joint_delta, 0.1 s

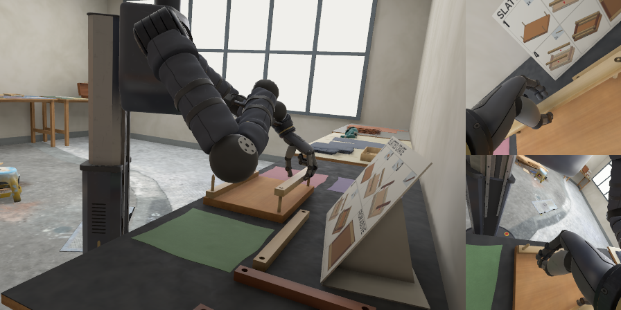R joints 33 33 -53 132 79 -89 -40, 262 -41 963, -1 0 -100, -51 86 0, 0, tips 15 41 123, 23 50 125, 6 50 125, -10 41 61, -22 40 55. L joints 54 33 -78 112 32 -67 50, 486 28 904, 0 0 -100, -87 50 0, 37, tips 15 -21 124, 24 -73 125, 7 -73 126, -10 -40 66, -21 -39 59. Torso joints 761. Base. Camera 185 -1035 1160, 8 98 -19, 100 -6 8

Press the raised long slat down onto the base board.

Rt500503499i500498499m500499500r500500500l500500500 L515502511517519478498499t500500500i500500500m500500500r500500500l501500499 B500500500
